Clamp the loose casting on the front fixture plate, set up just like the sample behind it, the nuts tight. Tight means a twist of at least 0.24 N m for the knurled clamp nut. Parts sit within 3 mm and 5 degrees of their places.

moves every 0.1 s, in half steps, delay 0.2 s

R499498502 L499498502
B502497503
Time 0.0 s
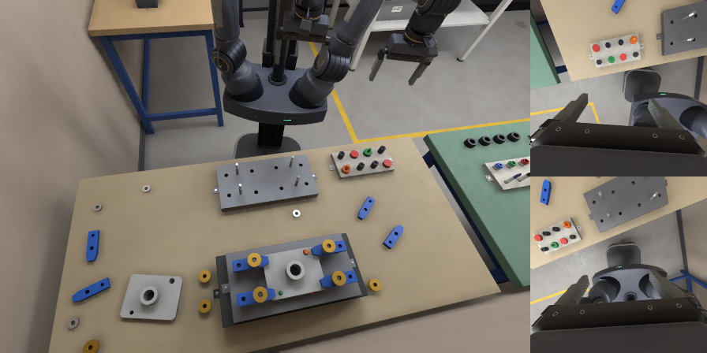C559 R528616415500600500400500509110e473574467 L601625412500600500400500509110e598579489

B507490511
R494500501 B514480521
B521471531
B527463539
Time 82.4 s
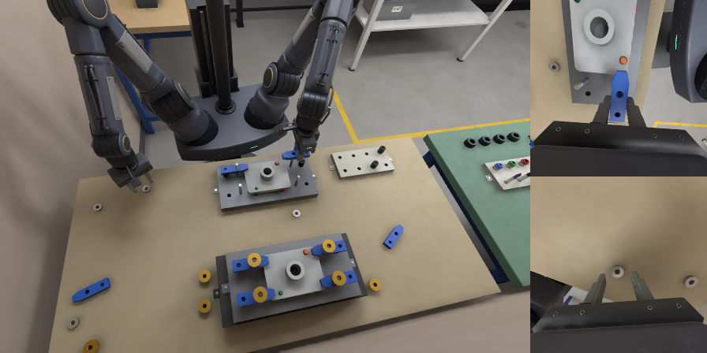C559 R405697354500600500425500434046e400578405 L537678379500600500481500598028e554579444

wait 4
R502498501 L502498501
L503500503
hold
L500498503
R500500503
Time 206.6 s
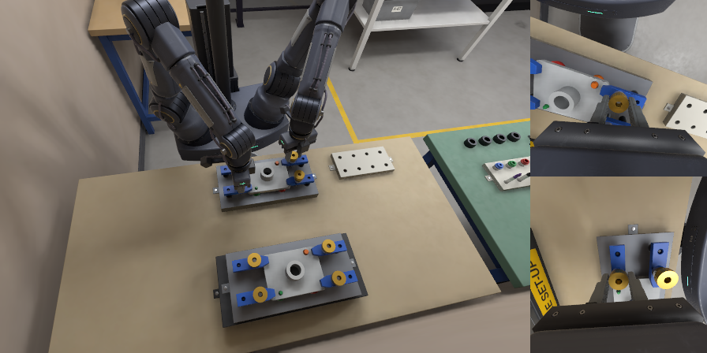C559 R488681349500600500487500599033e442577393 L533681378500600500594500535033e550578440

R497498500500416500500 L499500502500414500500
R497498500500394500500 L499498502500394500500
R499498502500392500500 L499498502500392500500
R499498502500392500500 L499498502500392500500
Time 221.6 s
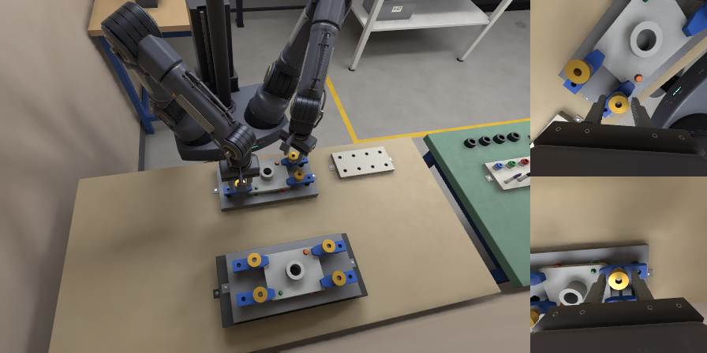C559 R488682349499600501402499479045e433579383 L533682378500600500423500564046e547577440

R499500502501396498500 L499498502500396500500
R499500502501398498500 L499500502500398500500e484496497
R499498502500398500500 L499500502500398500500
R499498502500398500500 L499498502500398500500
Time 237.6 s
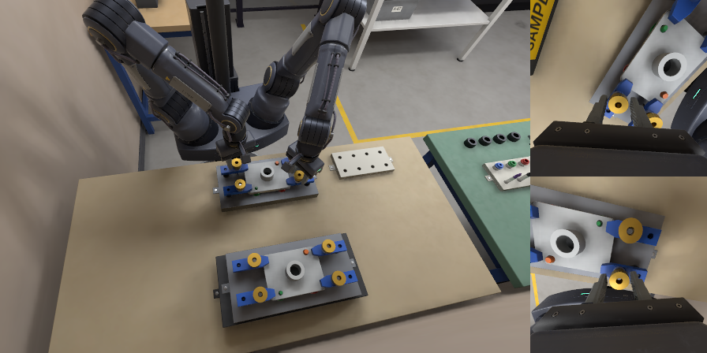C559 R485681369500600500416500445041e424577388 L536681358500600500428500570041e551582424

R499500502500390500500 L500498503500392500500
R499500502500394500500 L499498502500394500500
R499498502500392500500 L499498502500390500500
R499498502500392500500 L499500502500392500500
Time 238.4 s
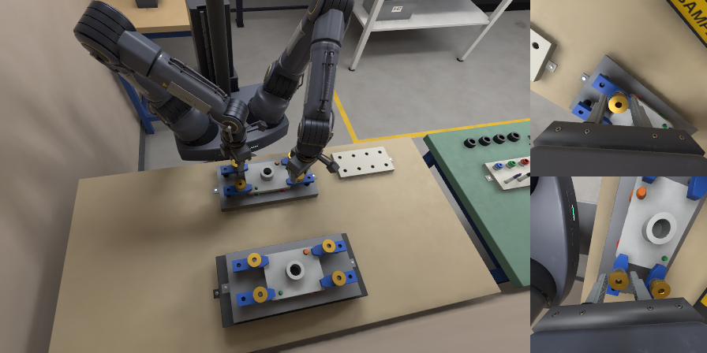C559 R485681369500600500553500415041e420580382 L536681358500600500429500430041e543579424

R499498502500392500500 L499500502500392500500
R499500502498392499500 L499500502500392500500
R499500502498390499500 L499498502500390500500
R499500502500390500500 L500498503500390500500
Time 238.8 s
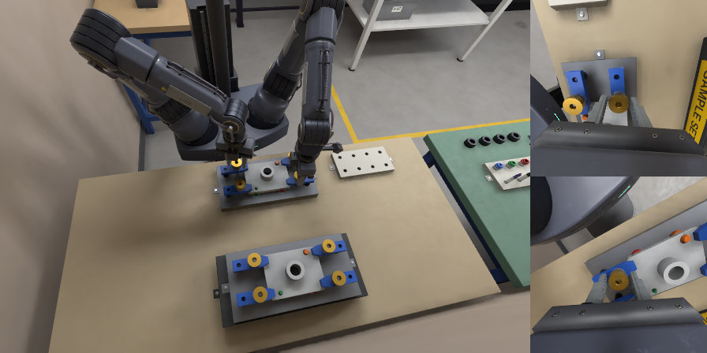C559 R485681369500600500600500491041e419581379 L536681358500600500513500401041e537578423

R500500503500392500500 L500500503501392498500
R500498503500392500500e494510485 L499500502501392498500
R499498502500398500481 L499498502498398499481
R499498502500432500500 L500498503498432499500e463500495
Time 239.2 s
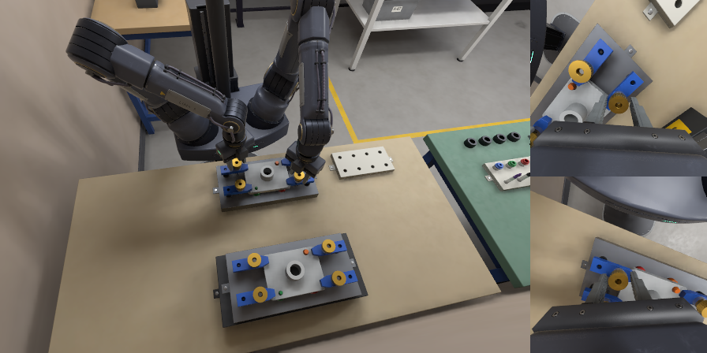C559 R485681369500600500573500568041e417584375 L536681359500600501582501443041e530577422

R499500502500468500500 L500498503500468500500
hold
hold
hold
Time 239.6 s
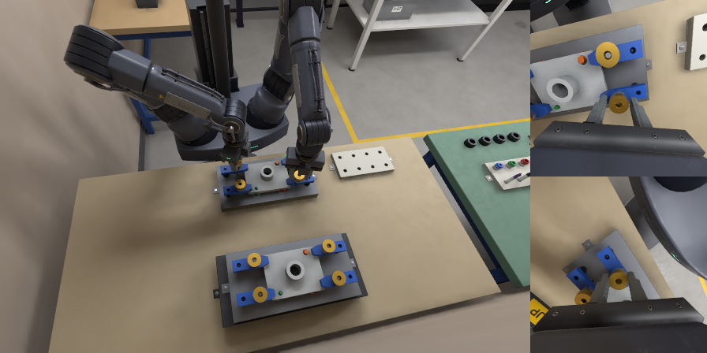C559 R484681369500600500530500596032e416585372 L536681358500600500600500492038e523577421

hold
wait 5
R500500503500546500500 L499500504500546500500
R500500503500592500500 L499500504500590500500
R500500503500608500500 L500500503500606500500
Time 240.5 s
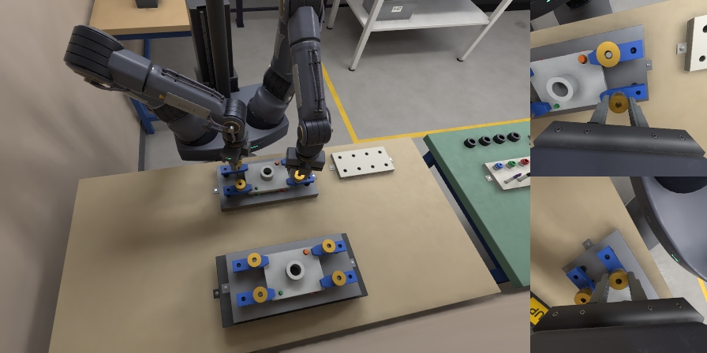C559 R484681369500600500529500596032e416585372 L536681358500600500600500492033e523577421

R500500503500610500500 L500500503500610500500
R500500503500610500500 L500500503500610500500
R500500503500608500500 L500500503500608500500
R500500503500610500500 L500500503500610500500
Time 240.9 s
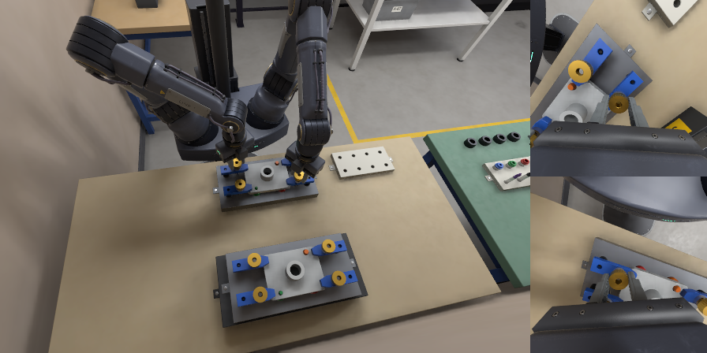C559 R484681369500600500581500559032e418583377 L536681358500600500575500434033e531577422

R500500503500610500500 L500500503500610500500
R500500503500610500500 L500500503500610500500
R500500503500610500500 L500500503500610500500
R500500503500608500500 L500500503500608500500
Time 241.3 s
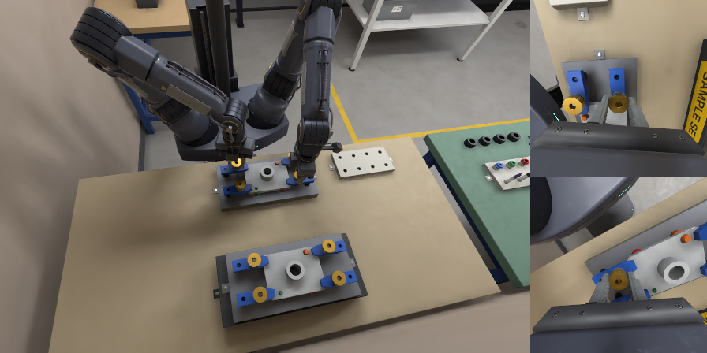C559 R484681369500600500596500472032e419581380 L536681358500600500494500400033e537578423

R500500503500608500500 L500500503500608500500
R500500503500610500500 L500500503500610500500
R500500503500608500500 L500500503500608500500
R500500503500608500500 L500500503500606500500
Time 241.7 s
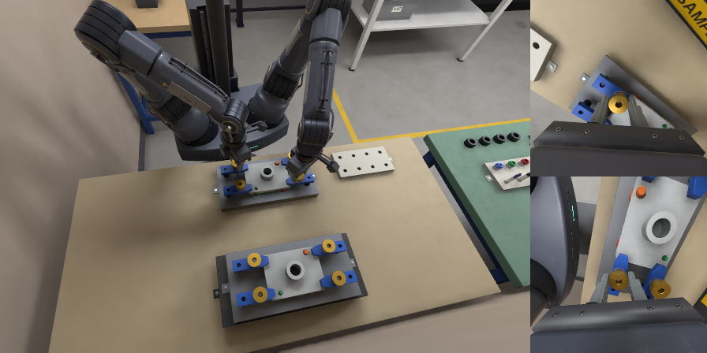C559 R484681369500600500544500410032e421579384 L536681358500600500422500438033e542579424

R499500504499608502500 L500500503500606500500
R499500504499610502500 L500500503500608500500
R499500504500608500500 L500500503500608500500
R499500504500606500500 L500500503500606500500
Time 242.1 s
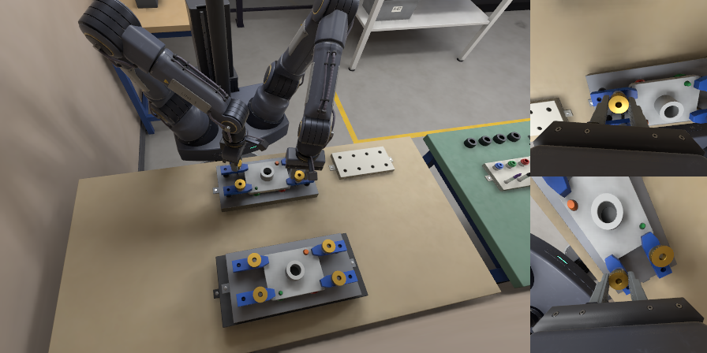C559 R484681369500600500464500407032e423578387 L536681358500600500401500514033e547580424

R499500504500608500500 L500500503500608500500
R499500504500608500500 L500500503500608500500
R499500504500610500500 L500500503500608500500
R499500504500608500500 L500500503500608500500
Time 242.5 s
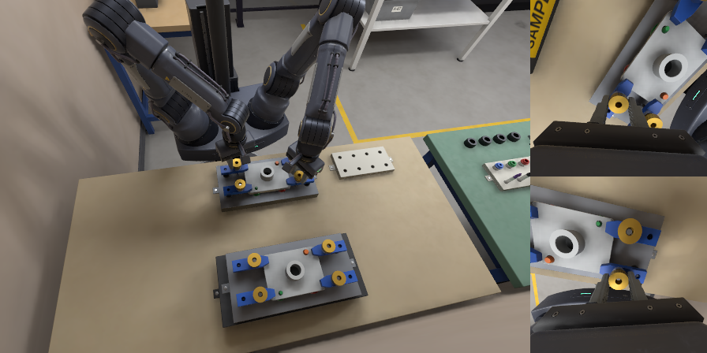C559 R484681369500600500407500463032e425577390 L536681358499600500443500582033e551582424

R499500504500608500500 L500500503500608500500
R501500506500608500500 L500500503500606500500
R502500504500610500500 L499500504500608500500
R502500504500610500500 L499500504500610500500
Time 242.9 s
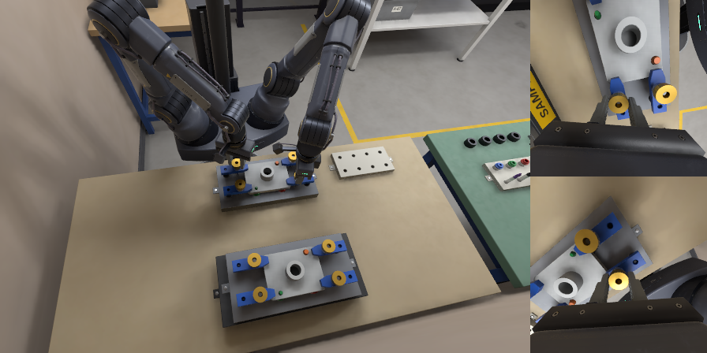C559 R484681369500600500410500543032e426576393 L536681358499600500521500598033e555583424

R502500504500602500510 L499500504500602500510
R502500504500566500509 L499500504500568500508
R502500504500522500500 L499500504500522500500
R500500503500464500500 L499500504500464500500
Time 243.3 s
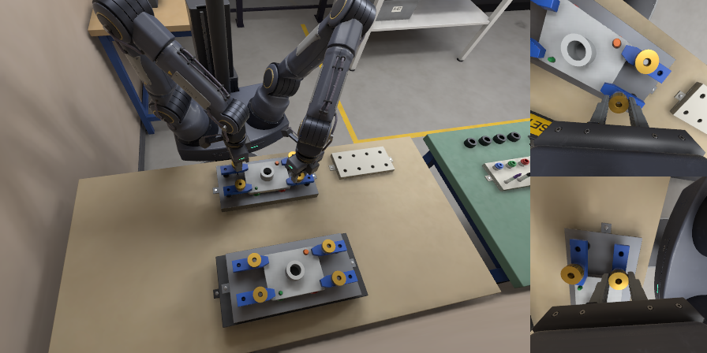C559 R484681369500600500470500595032e428575396 L536681358500600500585500553033e559585424

R499500502500414500500 L499500502500414500500
R497498500500392500500 L498498499500392500500
R497498500500390500500 L497498500498390499500
R499498502500392500500 L499498502498392499500
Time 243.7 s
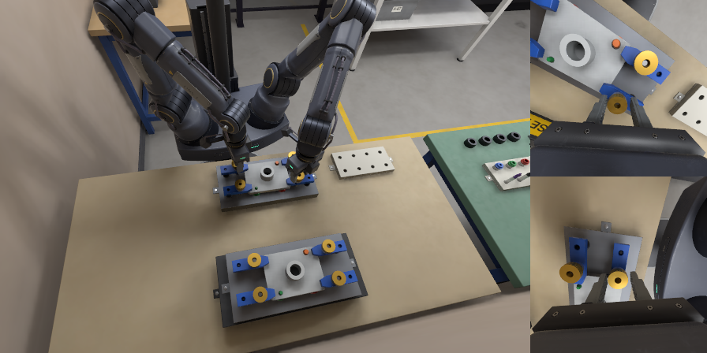C559 R485682369500600500451500587041e428575395 L537682359500600501572500569041e558585424

R499500502500392500500 L499498502500392500500
R499500502500390500500 L499498502500390500500
R499500502500390500500 L499498502500390500500
R499498502500390500500 L499500502500390500500e476492498
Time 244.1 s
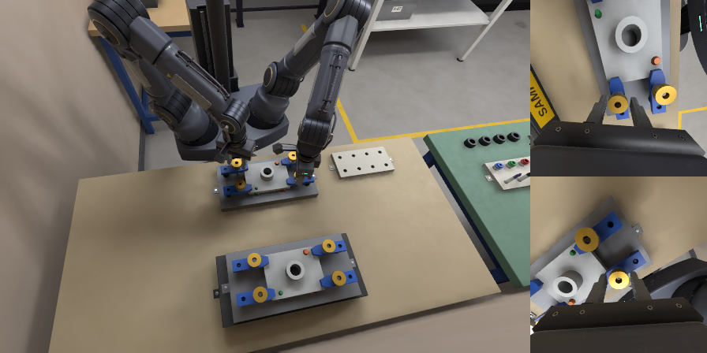C559 R485681369500600500403500523041e426576392 L537682359500600500499500600041e554583424

R499498502500392500500 L499500502500392500500
R499498502500390500500 L499498502500390500500
R499500502500392500500 L499498502500392500500
R500500503500390500500 L499498502500390500500
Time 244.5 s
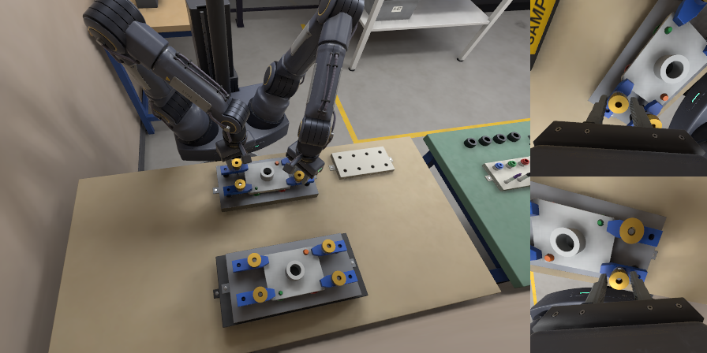C559 R485681369500600500418500443041e424577389 L536682359500600500425500566041e549581424

R499500502500388500500 L499498502500390500500
R499498502500388500500 L499498502500390500500
R499498502500392500500 L499500502500390500500
R499500502500390500500 L499500502500388500500
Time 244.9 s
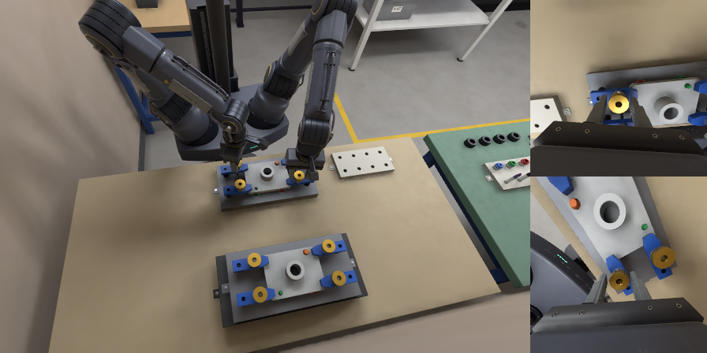C559 R485682369500600500486500401041e422578385 L536682359500600500401500490041e545580424

R499500502500390500500 L500500503500390500500
R500500503500392500500 L500498503500392500500
R500500503500392500500 L499498502500392500500
R499498502500390500500 L499498502500390500500
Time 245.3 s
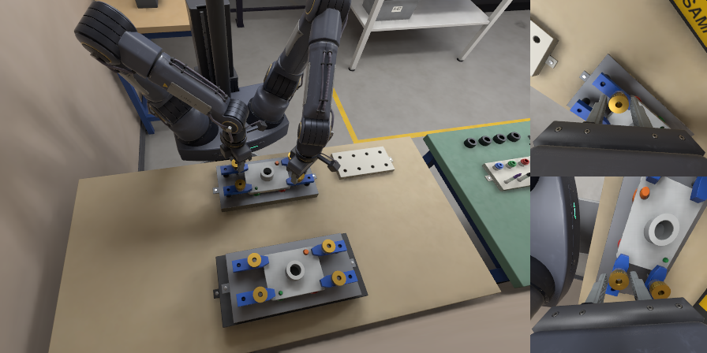C559 R484681369500600500564500423041e421580382 L536682359500600500441500419041e541579424

R499498502500390500500 L499500502500390500500
R499498502498390499500 L499500502500390500500
R499500502501390498500 L499498502500390500500
R500500503500390500500 L500498503500392500500
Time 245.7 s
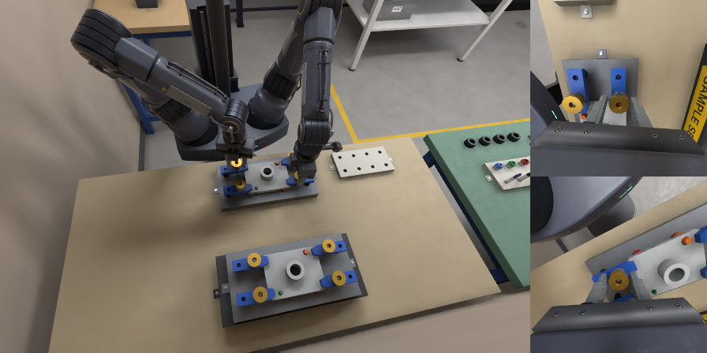C559 R485681369500600500600500494041e419581379 L536682359500600500519500402041e535578423

R500500503500392500500 L500498503500392500500
R499498502500390500500 L500500503501390498500
R499498502500396500481 L499500502501396498481e445502488
R499500502500434500500 L499498502498434499500
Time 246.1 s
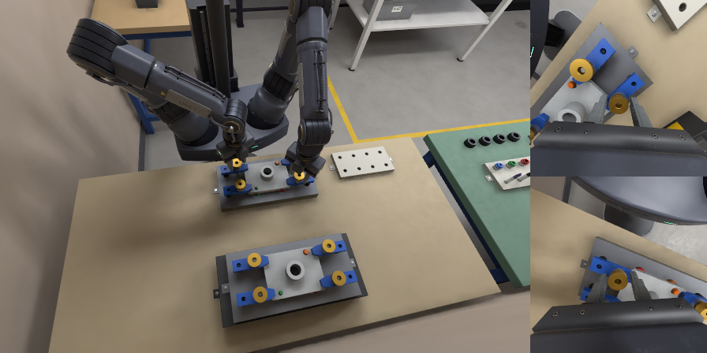C559 R485682369500600500572500570041e417584375 L536681359499600500585501447041e529577422

R499500502500470500500 L499498502498470499500e471502494
R502498501500490500500
L499500502500498500500
hold
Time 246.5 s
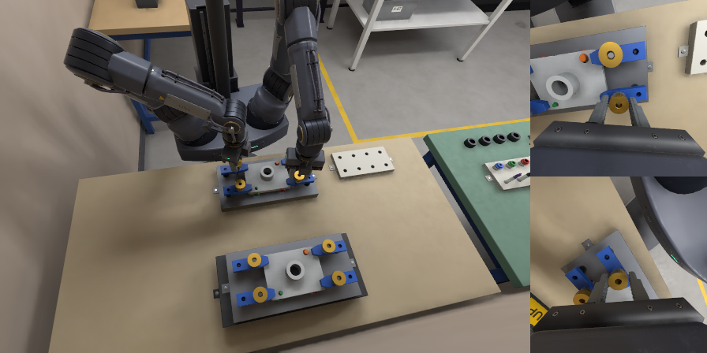C559 R484682369500600500527500596033e416586371 L536682359500600500600500497034e520578421

hold
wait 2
R502500504501546498500 L499500502500546500500
R502500504501592498500 L499500502500592500500
R502500504500608500500 L499500502500608500500
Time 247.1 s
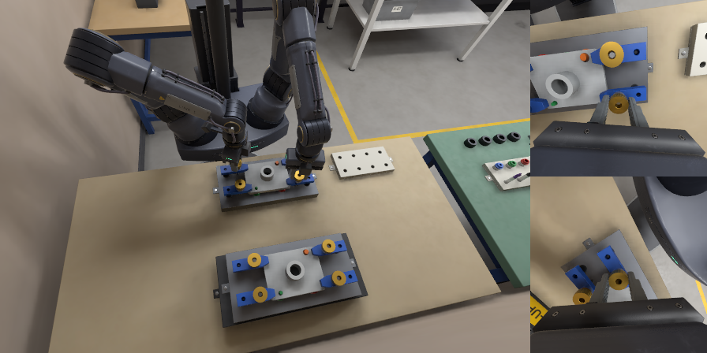C559 R484682369500600500526500597032e416586371 L536681359500600500600500499033e520578421

R500500503500612500500 L499500502500610500500
R500500503500612500500 L499500502502610501500
R500500503500610500500 L499500502502608501500
R500500503500610500500 L497500503500608503500
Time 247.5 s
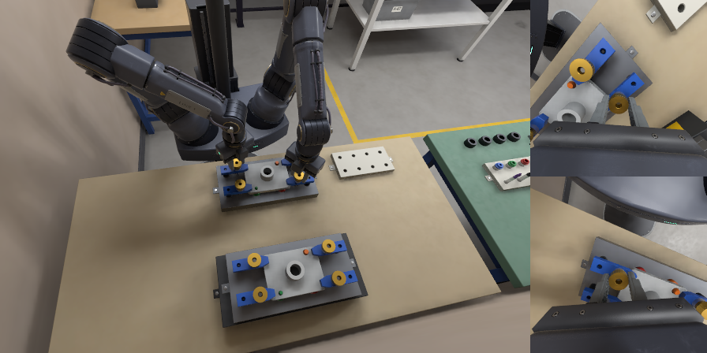C559 R484682369500600500585500553032e417583376 L537682359501600500572500431033e527577422

R500500503500608500500 L497500503500608503500
R500500503500606500500 L497500503502608501500
R500500503500608500500 L497500503500608500500
R500500503500610500500 L497500503500608500500
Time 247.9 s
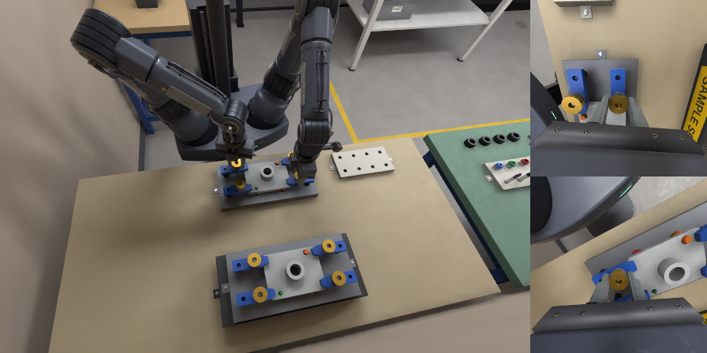C559 R484682369500600500596500473032e419581380 L537682358500600500498500400033e535578423

R500500503499608502500 L497500503502608501500
R500500503499610502500 L499500504502610501500
R500500503500610500500 L499500504500608500500
R499500504500612500500 L499500504500610500500
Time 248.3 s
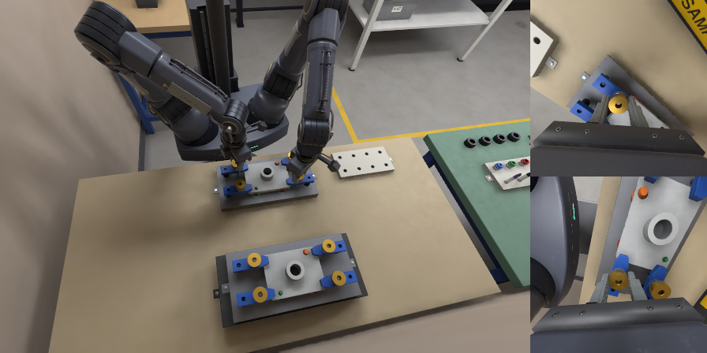C559 R485682369500600500555500416032e421579383 L537682358500600499433500426033e540579423

R499500504500608500500 L499500504500606500500
R499500504500610500500 L499500504500608500500
R499500504500610500500 L499500504500610500500
R499500504500610500500 L499500504501610498500
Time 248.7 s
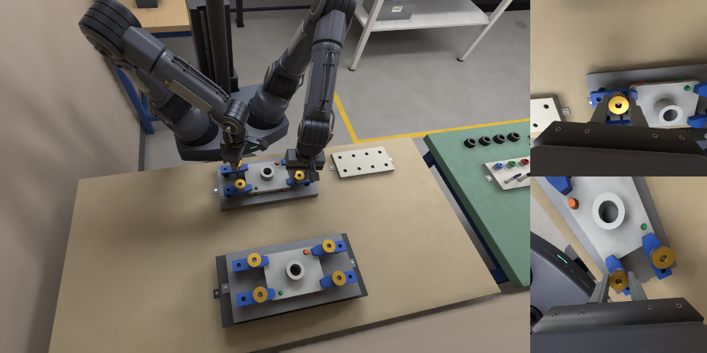C559 R485682369500600500466500406032e423578386 L536682358500600499400500508033e545580424

R499500504500610500500 L501500506501608498500
R499500504500610500500 L501500506500608500500
R499500504500610500500 L502500504500608500500
R499500504500610500500 L502500504500608500500
